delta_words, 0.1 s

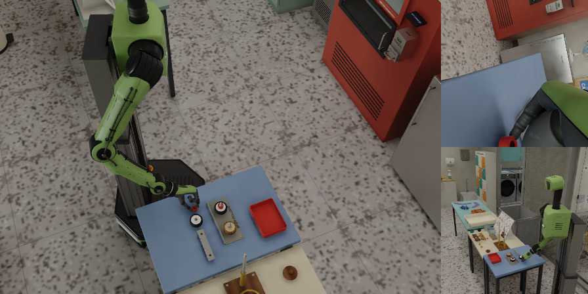R -108 1862 978, 36 80 -47, 77 2 63, 8, tips 16 30 123, 15 63 125, 7 44 63, -10 42 56. Base. Camera 1882, 0 82 57, 100 0 0

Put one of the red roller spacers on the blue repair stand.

R down 5 cw 1 close 8t500510498i502488496m500500500r500500501 B500500500
